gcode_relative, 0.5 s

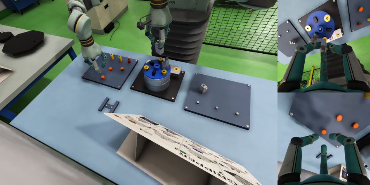R 530 -299 83, 0 0 -100, -16 99 0, 33, tips 0 -24 147, 21 12 147, -21 13 147. L 423 -6 218, -1 0 -100, 9 -100 -1, 14, tips 0 15 146, 14 -8 146, -11 -7 145. Base. Camera 937 171 590, -52 -32 -79, -41 91 -10

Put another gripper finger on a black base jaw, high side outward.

T1 G91 G1 X0.1 Y0.0 Z-0.1 A0.0 B0.0 C0.0 S32.7
T2 G91 G1 X4.2 Y-14.9 Z-42.4 A-0.1 B0.0 C-1.9 S0.0
T2 M100 (thumb) 0.0 -3.6 -2.3
T2 M100 (index) -3.7 2.5 -2.6
T2 M100 (middle) 3.2 2.5 -1.4
